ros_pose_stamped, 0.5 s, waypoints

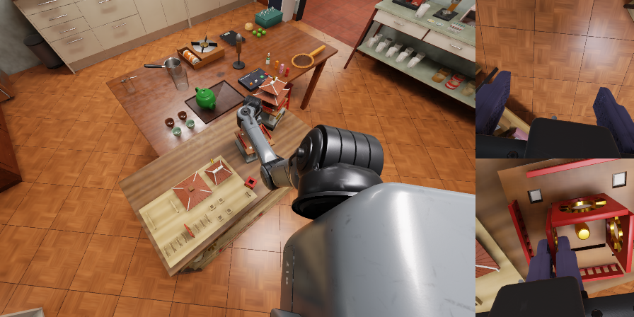R 222 -683 965, 0 0 -100, -81 -58 0, 9. L 320 480 1028, 0 0 -100, 0 -100 0, 94. Base. Head -80 60. Camera 172 -65 1772, 9 -49 -87, -98 -18 0
right_pose: {position: {x: 0.2218, y: -0.6828, z: 0.9653}, orientation: {x: 0.889, y: -0.458, z: 0.003, w: 0.001}}
right_gripper: {position: 0.0094}
left_pose: {position: {x: 0.3205, y: 0.4800, z: 1.0279}, orientation: {x: -1.000, y: 0.000, z: 0.000, w: 0.000}}
left_gripper: {position: 0.0940}
base: {forward: 0.0000, left: 0.0000, turn_left: 0.000}
head: {pan: -1.390, tilt: 1.049}

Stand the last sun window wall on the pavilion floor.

right_pose: {position: {x: 0.2365, y: -0.6455, z: 1.0114}, orientation: {x: 0.889, y: -0.458, z: -0.001, w: -0.001}}
right_gripper: {position: 0.0224}
base: {forward: -0.0004, left: -0.0002, turn_left: 0.000}
head: {pan: -1.388, tilt: 1.050}
